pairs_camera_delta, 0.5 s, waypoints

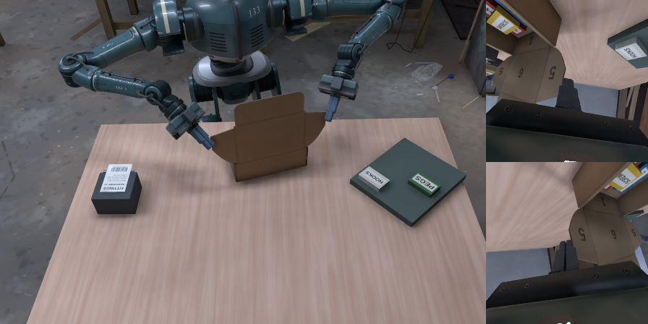R -100 -52 1356, 70 71 7, 58 -62 52, 1. L 259 -135 1405, -32 95 -6, 90 28 -33, 0. Base. Camera 1896, -6 -69 -72

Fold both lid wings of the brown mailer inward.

R: position x=+26 y=-12 z=+9 rotation rx=-0.6 ry=-12.0 rz=-13.5 grip=+39 | L: position x=-30 y=+0 z=+2 rotation rx=+1.0 ry=+11.7 rz=+13.4 grip=+40 | base forward=+0 left=+0 turn_left=+0.0
